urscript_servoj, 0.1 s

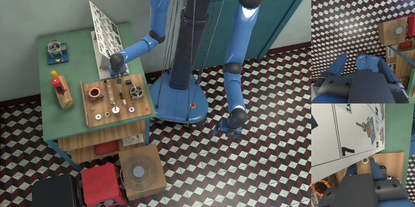R joints 35 -8 113 -14 -111 111, 280 -418 66, -21 -12 -97, -50 87 0, 41. L joints 2 28 81 0 -109 -2, 594 231 142, 0 0 -100, 0 -100 0, 94. Torso joints 754. Base. Camera 1103 -108 1356, -46 -3 -89, -15 99 4
servoj([0.6166, -0.1387, 1.9790, -0.2404, -1.9321, 1.9321]) # right
rq_move(144) # right
servoj([0.0302, 0.4882, 1.4205, -0.0001, -1.9092, -0.0302]) # left
rq_move(0) # left
set_torso([0.754])
set_base([0.000, 0.000, 0.0000])

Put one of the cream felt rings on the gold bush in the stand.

servoj([0.6170, -0.1528, 1.9833, -0.2389, -1.9247, 1.9367]) # right
set_base([0.000, 0.000, 0.0004])
